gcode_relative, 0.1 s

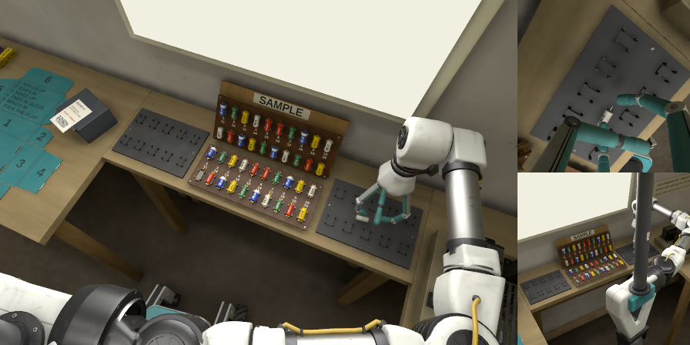R 480 -527 34, -10 2 -99, -99 8 10, 59, tips 0 53 154, 23 13 200, -23 13 200. Base. Camera 95 -335 873, 45 13 -88, 24 -97 -2

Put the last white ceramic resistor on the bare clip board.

G91 G1 X-0.8 Y0.2 Z-2.8 A0.0 B0.0 C0.0 S58.9
